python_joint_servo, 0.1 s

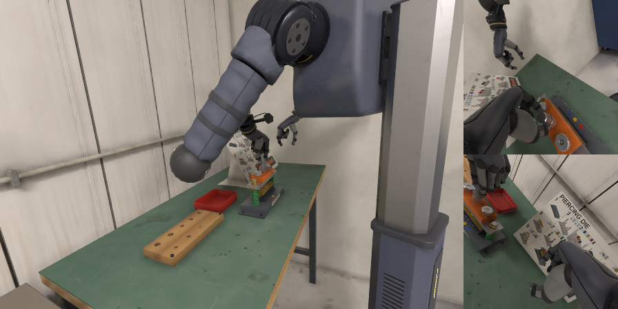R joints 28 72 -47 124 61 -50 8, 431 -251 1014, -1 -4 -100, 76 65 -3, 25, tips 15 19 124, 15 75 125, 7 44 74, -10 41 66, -21 39 60. L joints 27 30 -54 124 -131 75 170, 352 3 993, 0 0 -100, -23 97 0, 9, tips 15 -30 124, 15 -64 125, 7 -44 71, -10 -40 63, -21 -40 56. Torso joints 844. Base. Camera -240 598 1206, 78 -59 -21, -62 -78 -8
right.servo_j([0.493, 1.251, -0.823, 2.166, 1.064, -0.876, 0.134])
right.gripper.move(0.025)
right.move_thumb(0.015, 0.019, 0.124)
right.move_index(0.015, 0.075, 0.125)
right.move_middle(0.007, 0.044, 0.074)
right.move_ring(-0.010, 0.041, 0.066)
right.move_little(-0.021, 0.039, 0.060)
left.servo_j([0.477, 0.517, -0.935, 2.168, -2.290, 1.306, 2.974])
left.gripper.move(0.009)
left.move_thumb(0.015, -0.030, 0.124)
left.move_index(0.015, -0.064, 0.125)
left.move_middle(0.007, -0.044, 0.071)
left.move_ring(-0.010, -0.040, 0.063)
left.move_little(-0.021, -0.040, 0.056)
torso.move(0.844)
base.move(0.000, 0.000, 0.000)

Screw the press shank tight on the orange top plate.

right.servo_j([0.493, 1.250, -0.823, 2.163, 1.066, -0.876, 0.132])
right.move_thumb(0.015, 0.019, 0.125)
right.move_ring(-0.010, 0.040, 0.065)
right.move_little(-0.021, 0.040, 0.060)
left.servo_j([0.598, 0.510, -0.980, 2.039, -1.983, 1.328, 2.580])
left.gripper.move(0.000)
left.move_thumb(0.016, -0.041, 0.122)
left.move_index(0.017, -0.053, 0.122)
left.move_middle(0.007, -0.044, 0.069)
left.move_ring(-0.010, -0.040, 0.061)
left.move_little(-0.021, -0.040, 0.054)
